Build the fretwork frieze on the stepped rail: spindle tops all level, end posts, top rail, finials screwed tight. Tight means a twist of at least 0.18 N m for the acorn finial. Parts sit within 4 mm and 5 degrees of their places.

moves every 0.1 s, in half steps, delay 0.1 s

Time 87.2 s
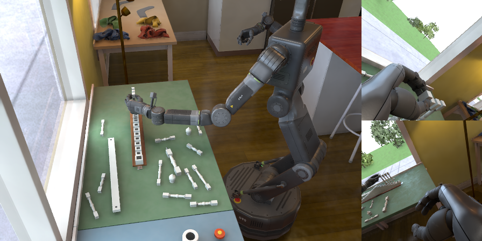C537 R599707730470550419406500535024t515527624i524566625m506566625r490540566l478539559e696711719 L437731611482508598598504518010t516465624i523439625m507440625r490458556l478458551e547724559

hold
L500504500t502476490i499512496m499514493r500499500
L500506500t504464482i497518493m498520490
L500512500t504463480i497518492m498520489
L500514500t504462479i497518492m496521488
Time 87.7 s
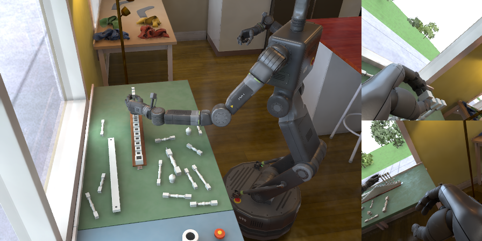C537 R599707730470550419406500535024t515527624i524566625m506566625r490540566l478539559e696711719 L437731611482508598598503518009t517464624i524440625m509440625r490457556l478458551e547724559

L500518500
L500520500
L500524500
L500526500t502463480
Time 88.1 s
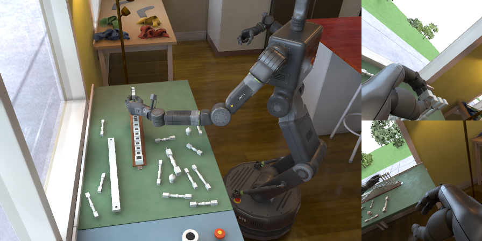C537 R600706730469550419406500535024t515527624i524566625m506566625r490540566l478539559e696711719 L437732611481508598598504518009t518464624i525440625m508440625r490457556l478458551e547724561

L500526500
L500522500
L501520502
hold
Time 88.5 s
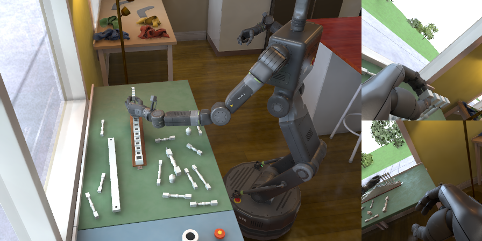C537 R600706730469550419406500535024t515527624i524566625m506566625r490540566l478539559e696711719 L437734611481507598598504518009t518464624i525439625m508440625r490457556l478458551e546724562

hold
L500514500t500468485i496516494m497519491
L501508502t499472487i497514495m497517492
L501500502t498475489i497514495m500513493e506502485
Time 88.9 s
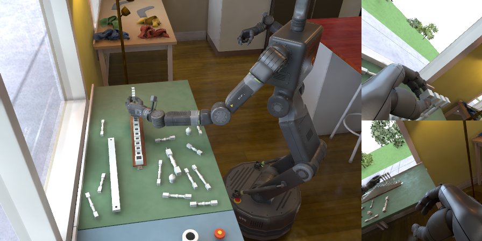C537 R600707730469550419406500535024t515527624i524566625m506566625r490540566l478539559e696711719 L437734611481507598598504518008t519463624i525439625m502442625r490457556l478458551e546724562

L503496500t498481493i498510497m503509496e504500483
Lt499493498i499503499m500503499
Lt500500499i499500500m498500500
L500496500t500501500i500499500
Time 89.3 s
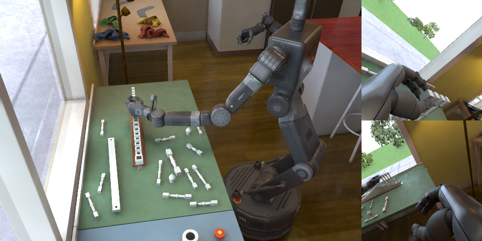C537 R599706730470550419406500535024t515527624i524566625m506566625r490540566l478539559e696711719 L438734611482508598598503518010t518465624i525438625m503441625r490457556l478458551e547724560

L500496500t500501500i500498500m499499500
Lt500501500i500497500m500498500
Lt500506500i500495500m500494500r500501501l500501501
Lt498507500i499497500m502493500r500500503
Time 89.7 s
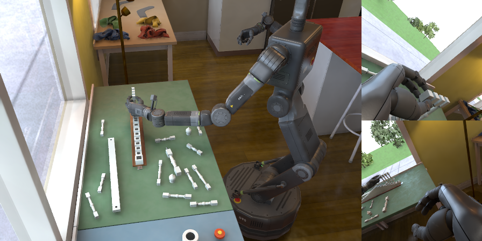C537 R599707730470550419406500535024t515527624i524566625m506566625r490540566l478539559e696711719 L438734611482508598598503518015t518467624i525435626m502439625r490457556l478458551e547724560

Lt498505500i499499500m503496500r500501504l501502505
Lt498502500r500502507l501501504
L500498497m502500500l501502504
L502490490t499500500m502500500r500501505l501501503
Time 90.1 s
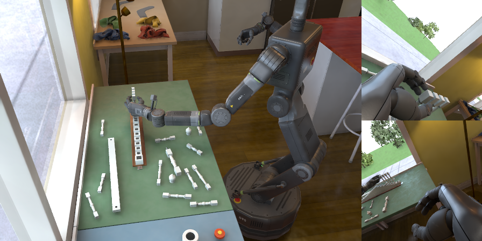C537 R599707730470550419406500535024t515527624i524566625m506566625r490540566l478539559e696711719 L438734611482508598598503518025t516473624i524433626m505434625r490459562l478460555e547724560

L503482479t499500500r500500502
L506468464498502501500r500500502l500500502
L507456452498504501500r500500501
L506440451494514502500
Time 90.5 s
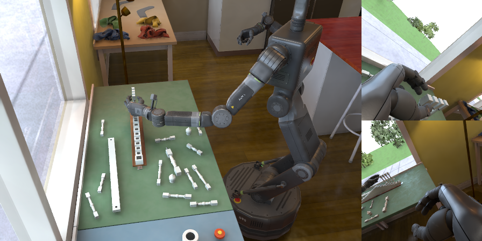C537 R599707730470550419406500535024t515527624i524566625m506566625r490540566l478539559e696711719 L438730607482509598598504518025t515473624i524433626m506434625r490460566l479461559e548724556

L502432456490524503500
L499428464485532504500
L498432470485536504500
L498434473485538504500
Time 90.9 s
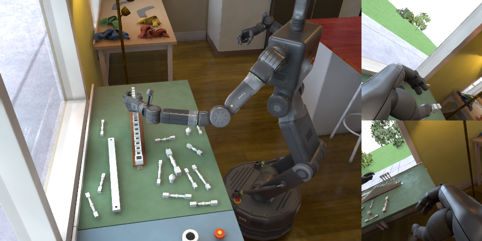C537 R599706730470550419406500535024t515527624i524566625m506566625r490540566l478539559e696711719 L439718599497515599600506502025t515473624i524433626m506434625r490460566l479461559e544717547

L498440476484538503500
L499450480485530504500
L501462486490522503500
L502480493494512502500
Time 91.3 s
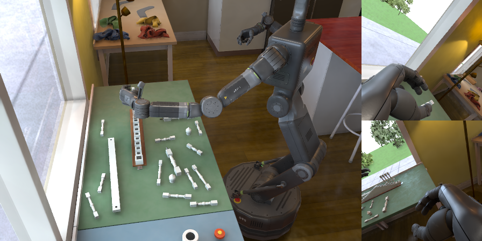C537 R599706730470550419406500535024t515527624i524566625m506566625r490540566l478539559e696711719 L440708595518524595598508480025t515473624i524433626m506434625r490460566l479461559e533703546

hold
hold
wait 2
L509498489496498501500
L522498476490496501500
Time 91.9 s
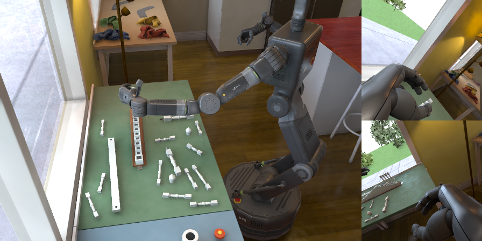C537 R599707730470550419406500535024t515527624i524566625m506566625r490540566l478539559e696711719 L440707594521526594597508476025t515473624i524433626m506434625r490460566l479461559e530699547

L541500452482490500500
L558500433473486499500e575516387
L571500419466482500500
L575498421464482501500e590486380
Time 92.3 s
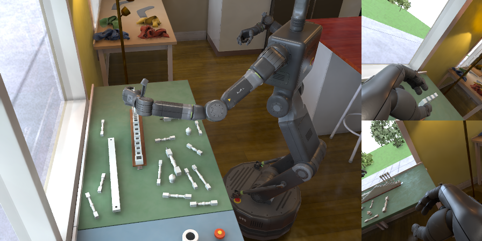C537 R599707730470550419406500535024t515527624i524566625m506566625r490540566l478539559e696711719 L446708587516536592598506481025t515473624i524433626m506434625r490460566l479461559e539703534

L578502421464482501500e590490403
L576506420463482500500e589492419
L573512420462482501500e588492431
L572520421462482501500
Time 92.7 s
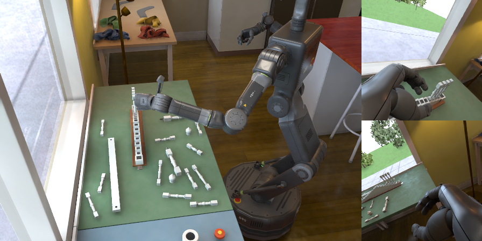C537 R599706730469550419406500535024t515527624i524566625m506566625r490540566l478539559e696711719 L459709571505556583600503492025t515473624i524433626m506434625r490460566l479461559e556701514

L572530421460482500500
L571536419460482500500
L569544423462482498500
L567550425462480498500
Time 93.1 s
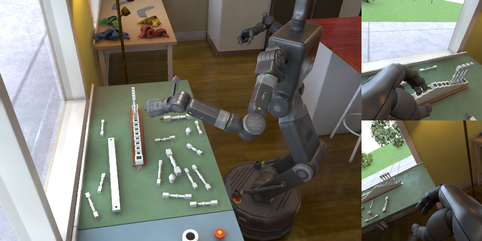C537 R600706730469550419406500535024t515527624i524566625m506566625r490540566l478539559e696711719 L472714556495575566600503504025t515473624i524433626m506434625r490460566l479461559e572701506

L566560426462480498500
L563564429460480500500
L561570433460482500500
L559572434462480501500
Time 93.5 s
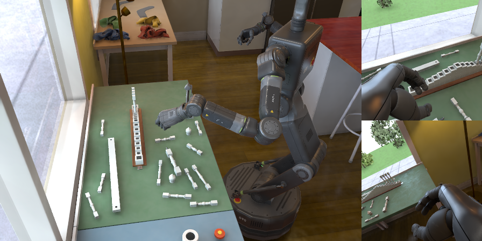C537 R600706730469550419406500535024t515527624i524566625m506566625r490540566l478539559e696711719 L485725541488588545599505515025t515473624i524433626m506434625r490460566l479461559e588704503

L559574434462480501500
L559574437462480501500e576514512
L558574438460482500500
L556576439462482498500
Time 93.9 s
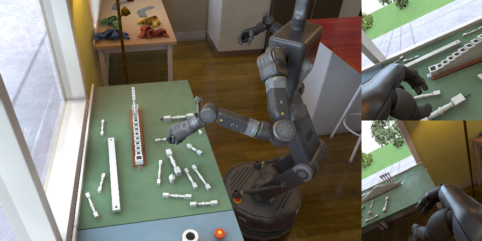C537 R600706730469550419406500535024t515527624i524566625m506566625r490540566l478539559e696711719 L496738528483596520596511526025t515473624i524433626m506434625r490460566l479461559e603708505

L545582451463482500500
L531586466466482500500
L514574486474486501500
L503552497482492500500
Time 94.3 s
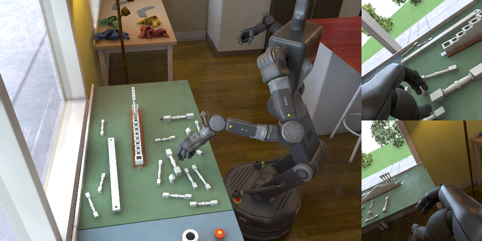C537 R600706730469550419406500535024t515527624i524566625m506566625r490540566l478539559e696711719 L505754517482598495592518534025t515473624i524433626m506434625r490460566l479461559e613714511

L498528501490496501500
hold
hold
hold
